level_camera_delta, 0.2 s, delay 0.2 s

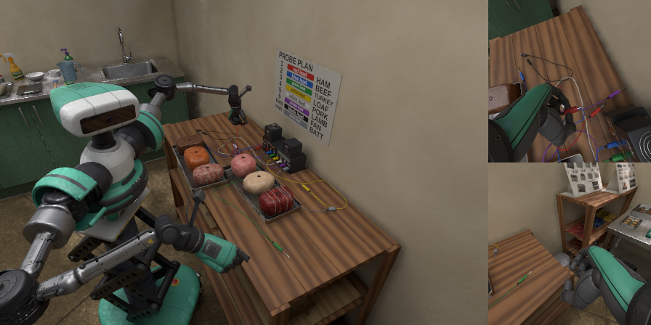R -28 663 515, 30 81 51, 84 3 -54, 11, tips 17 28 106, 17 66 108, 6 44 74, -10 40 66, -21 39 60. L 1 753 1425, 49 85 -21, 49 -46 -74, 0, tips 17 -37 105, 19 -57 108, 6 -44 63, -10 -42 56, -22 -42 51. Base. Camera 905, 0 57 82, 100 0 0

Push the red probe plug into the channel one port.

R501501499500500500501t500500500i500500500m500500500r500500500l500500500 L543561442500500500500t504477485i505524482m500501501r500500500l501501501 B500500500
